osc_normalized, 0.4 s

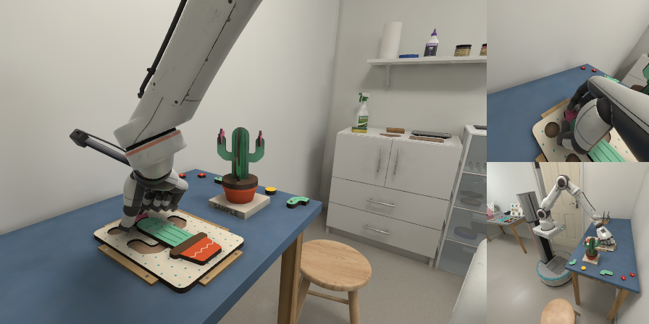R 740 172 16, 32 23 -92, 67 -74 5, 14, tips 24 40 155, 25 88 157, 9 63 93, -15 60 83, -31 58 76. Base. Camera 178 367 319, 70 -66 -28, -68 -73 2

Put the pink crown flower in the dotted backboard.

[0.000, 0.000, 0.000, 0.000, 0.000, 0.000, 0.74, -0.002, -0.037, 0.008, -0.004, 0.038, 0.010, 0.000, 0.000, 0.008, 0.000, 0.000, 0.000, 0.000, 0.000, 0.000, 0.000, 0.000, 0.000]
